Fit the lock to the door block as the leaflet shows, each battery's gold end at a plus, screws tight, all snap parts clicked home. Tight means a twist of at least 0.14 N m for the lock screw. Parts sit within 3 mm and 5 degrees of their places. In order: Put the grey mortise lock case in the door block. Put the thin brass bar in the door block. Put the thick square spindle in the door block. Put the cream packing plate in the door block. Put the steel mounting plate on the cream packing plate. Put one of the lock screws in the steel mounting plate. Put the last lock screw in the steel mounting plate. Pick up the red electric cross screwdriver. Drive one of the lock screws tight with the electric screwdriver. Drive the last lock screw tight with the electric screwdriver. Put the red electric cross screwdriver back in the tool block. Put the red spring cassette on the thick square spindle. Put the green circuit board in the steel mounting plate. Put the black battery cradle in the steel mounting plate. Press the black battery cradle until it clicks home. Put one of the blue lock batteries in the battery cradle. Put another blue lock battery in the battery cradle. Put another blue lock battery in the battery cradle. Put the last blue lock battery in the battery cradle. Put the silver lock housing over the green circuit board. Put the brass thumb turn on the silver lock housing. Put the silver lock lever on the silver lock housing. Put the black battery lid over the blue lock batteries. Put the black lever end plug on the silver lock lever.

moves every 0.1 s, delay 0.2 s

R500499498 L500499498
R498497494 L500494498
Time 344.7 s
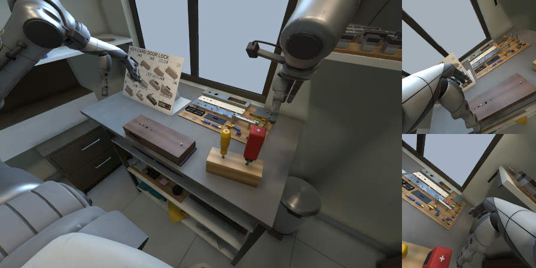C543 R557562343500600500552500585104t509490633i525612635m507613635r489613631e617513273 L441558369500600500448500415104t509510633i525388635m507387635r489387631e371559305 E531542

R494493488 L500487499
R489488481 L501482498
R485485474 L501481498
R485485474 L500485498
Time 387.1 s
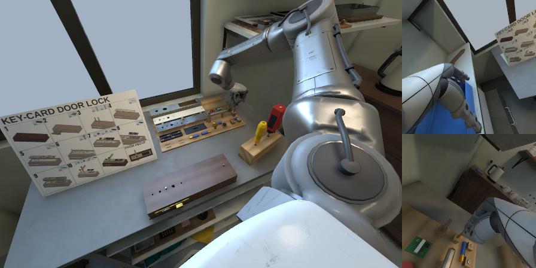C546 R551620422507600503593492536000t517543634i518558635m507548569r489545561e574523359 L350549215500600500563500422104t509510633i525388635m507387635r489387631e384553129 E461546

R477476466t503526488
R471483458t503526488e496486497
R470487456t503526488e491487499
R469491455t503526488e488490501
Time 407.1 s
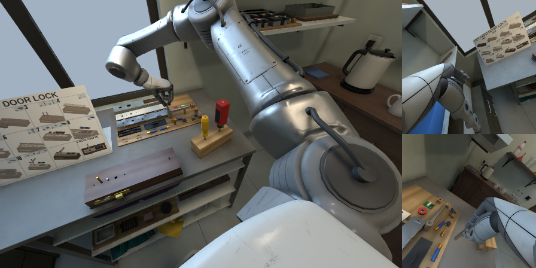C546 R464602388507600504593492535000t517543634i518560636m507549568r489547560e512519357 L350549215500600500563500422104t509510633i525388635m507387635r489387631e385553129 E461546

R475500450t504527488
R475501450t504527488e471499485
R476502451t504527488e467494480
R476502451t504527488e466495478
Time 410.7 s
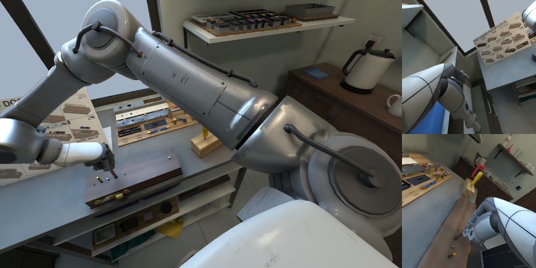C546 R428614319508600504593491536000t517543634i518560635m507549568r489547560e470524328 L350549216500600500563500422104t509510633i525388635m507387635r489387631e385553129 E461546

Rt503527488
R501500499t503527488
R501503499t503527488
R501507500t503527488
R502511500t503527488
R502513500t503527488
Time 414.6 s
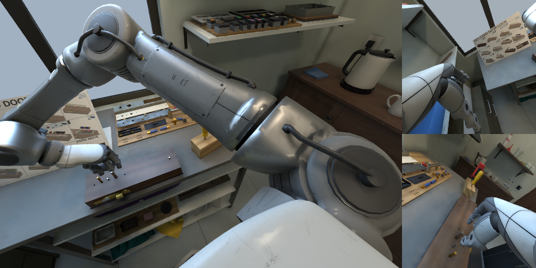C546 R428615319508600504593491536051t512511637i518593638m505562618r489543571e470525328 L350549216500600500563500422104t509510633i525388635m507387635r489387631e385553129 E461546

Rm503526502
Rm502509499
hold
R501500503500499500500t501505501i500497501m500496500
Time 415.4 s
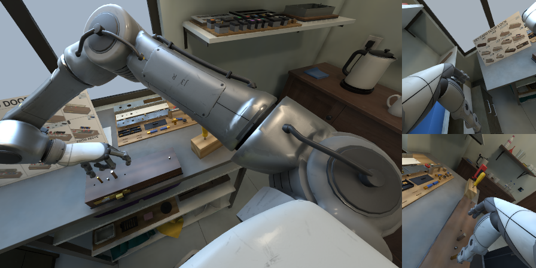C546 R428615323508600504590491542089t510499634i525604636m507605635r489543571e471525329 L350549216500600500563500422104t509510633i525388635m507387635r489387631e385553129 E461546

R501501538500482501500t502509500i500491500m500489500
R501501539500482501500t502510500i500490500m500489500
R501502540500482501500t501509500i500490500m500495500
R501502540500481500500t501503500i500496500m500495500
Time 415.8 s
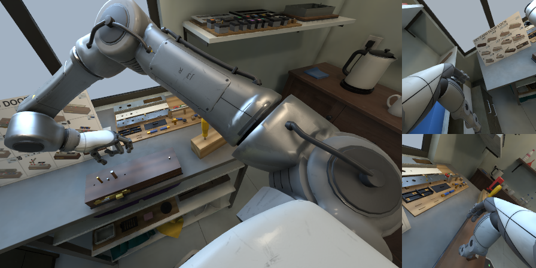C546 R428616339505600505577493563064t512511634i526592636m507590635r489543571e475523334 L350549216500600500563500422104t509510633i525388635m507387635r489387631e385553129 E461546

R501502540500481500500t500503500i500496500
R501502540500481501500t500505500i500497500m500495500e513495511
R500502540500481501500t500499500i500499500m500499500
R500502540500481501500t500499500i500499500
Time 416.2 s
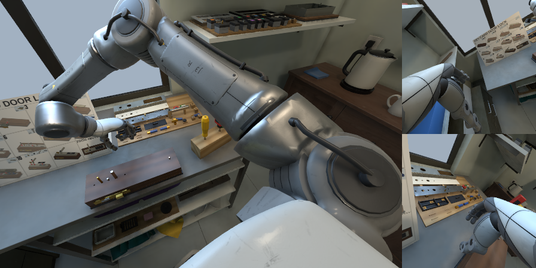C546 R427618356504600505558493581052t513517634i526585636m507585635r489543571e481521339 L350549216500600500563500422104t509510633i525388635m507387635r489387631e385553129 E461546

R501503540500481501500t500499500
R501503540500481501500
R500502540500482501500
R500503540500482501500
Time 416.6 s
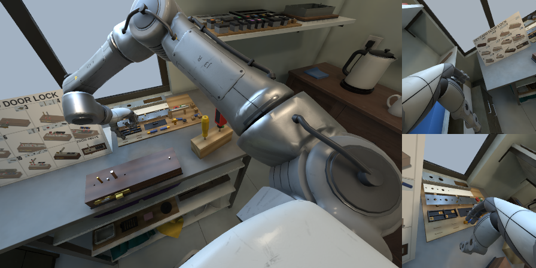C546 R427620373502600505533494594052t513516634i526585636m507585635r489543571e488521345 L350549216500600500563500422104t509510633i525388635m507387635r489387631e385553129 E461546

R501503540500481501500i500501500
R501503540500481501500
R501504540500481501500
R500504540500481502500
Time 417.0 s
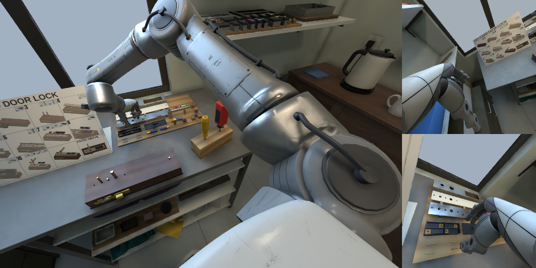C546 R426621390501600505506495600052t513517634i526585636m507585635r489543571e496523351 L350549216500600500563500422104t509510633i525388635m507387635r489387631e385553129 E461546

R500505541499481502500
R500505541499482501500
R500506540500482501500
R500507537500483502500
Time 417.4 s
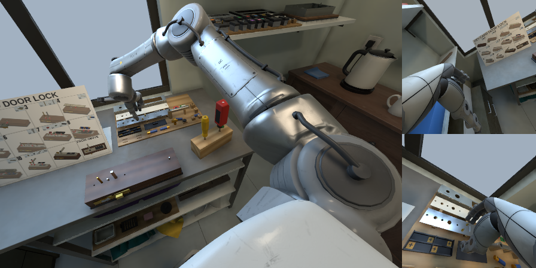C546 R426624406501600503479497598052t513517634i526585636m507585635r489543571e504531357 L350549215500600500563500422104t509510633i525388635m507387635r489387631e385553129 E461546

R501509530500486502500
R501509520500491502500
R501509509501496501500
R501507502501499501500
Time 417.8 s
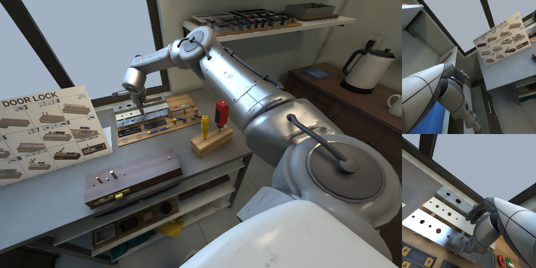C546 R425628419500600502460498592052t513517634i526585636m507585635r489543571e508541360 L350549215500600500563500422104t509510633i525388635m507387635r489387631e385553129 E461546

hold
R501500499
hold
hold
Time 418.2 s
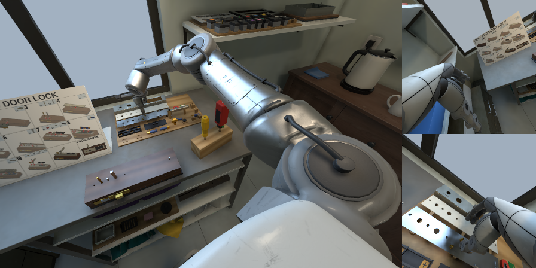C546 R425630420499600503459497591052t513517634i526585636m507585635r489543571e508543360 L350549215500600500563500422104t509510633i525388635m507387635r489387631e385553129 E461546

hold
hold
R501499499
hold
R501499499
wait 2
R501501500
R501504500
R501508500500499501500
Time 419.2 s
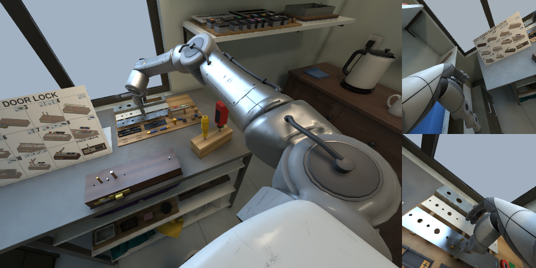C546 R425630420499600503459497591052t513517634i526585636m507585635r489543571e508543360 L350549215500600500563500422104t509510633i525388635m507387635r489387631e385553129 E461546

R502510500
R502510500
R501507499
R498502497
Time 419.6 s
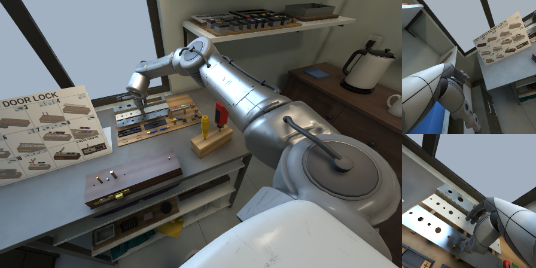C546 R425634420498600503458496591052t513517634i526585636m507585635r489543571e507546360 L350549215500600500563500422104t509510633i525388635m507387635r489387631e385553129 E461546

R496499494
R494499492
R492499491
R490499490
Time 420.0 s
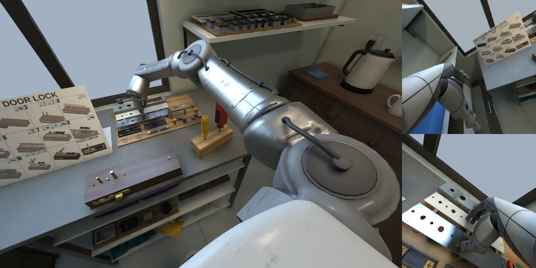C546 R424635418498600503458496591052t513517634i526585636m507585635r489543571e506547359 L350549215500600500563500422104t509510633i525388635m507387635r489387631e385553129 E461546

R491499490
R496499494t500499500
R500498498
R502492500
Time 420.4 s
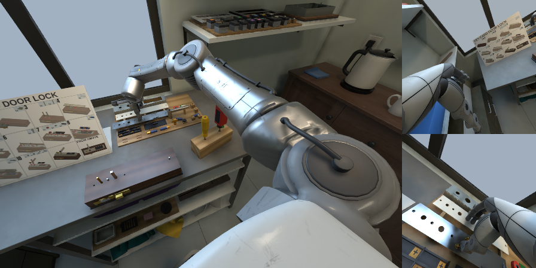C546 R419635415498600503458496591052t513517634i526585636m507585635r489543571e503546358 L350549215500600500563500422104t509510633i525388635m507387635r489387631e385553129 E461546

R503487503
R506490516
R510496528
R508506524
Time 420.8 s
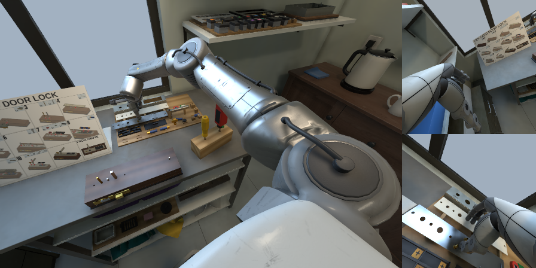C546 R420632416498600503458496591053t513516634i526585636m507585635r489543571e504546359 L350549215500600500563500422104t509510633i525388635m507387635r489387631e385553129 E461546

R503511513
R498508506
R495502506
R494500509
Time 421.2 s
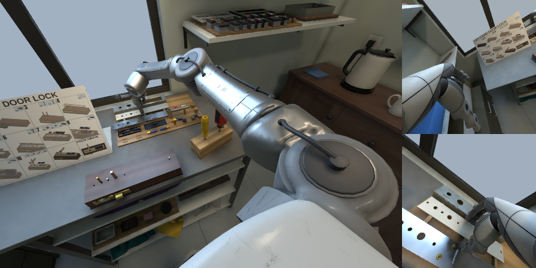C546 R421635424498600503458497591053t513516634i526585636m507585635r489543571e502554357 L350549215500600500563500422104t509510633i525388635m507387635r489387631e385553129 E461546

R494500510
R496501509m500503500
R498500506
R501497498m500504501
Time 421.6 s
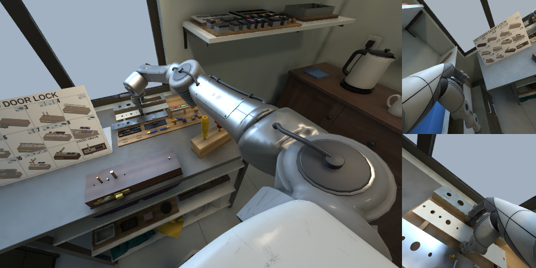C546 R418635429498600503458497591052t513516634i526585636m507583635r489543571e497561354 L350549215500600500563500422104t509510633i525388635m507387635r489387631e385553129 E461546

R504494490500500500500
Rm500501501
R503496496m500499500
R502499498
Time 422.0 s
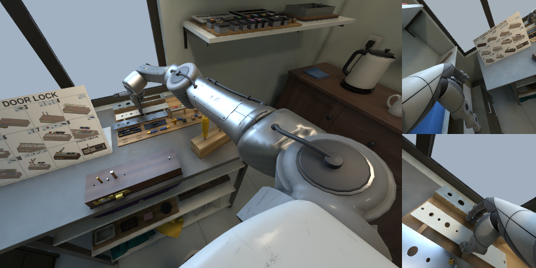C546 R418634427498600503458496591054t513516634i526585636m507587636r489543571e499557355 L350549215500600500563500422104t509510633i525388635m507387635r489387631e385553129 E461546

hold
hold
hold
hold
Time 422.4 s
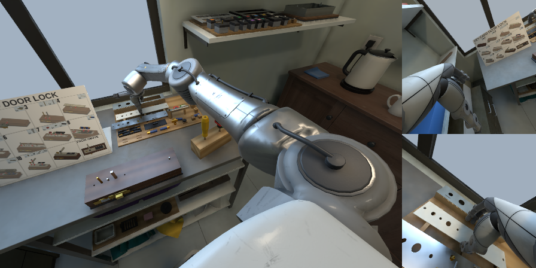C546 R418633427498600503458497591053t513516634i526585636m507586636r489543571e499557355 L350549215500600500563500422104t509510633i525388635m507387635r489387631e385553129 E461546

hold
hold
R503499498
hold
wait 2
